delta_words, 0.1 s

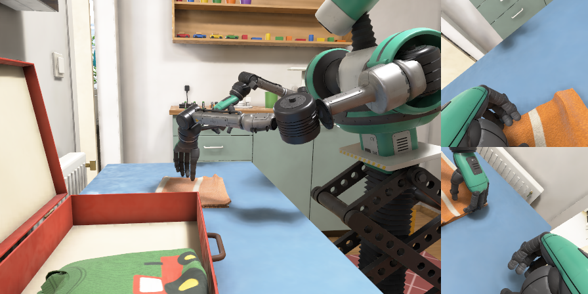R 12 154 1303, 0 100 -1, -95 0 -31, 28, tips 15 25 124, 21 68 125, 4 69 125, -13 69 122, -27 71 109. L -91 275 1085, 1 100 -2, 19 -2 -98, 33, tips 15 -23 125, 21 -71 125, 4 -71 125, -13 -71 122, -28 -73 109. Base. Camera 304, 0 17 99, 100 -1 0

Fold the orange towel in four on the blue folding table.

R right 0 close 1t500499500i500499500m500500500r500499500l500500500 L down 10 tipaway 0 close 1t500500500i500500500m500500500r500500500l500500500 B500500500
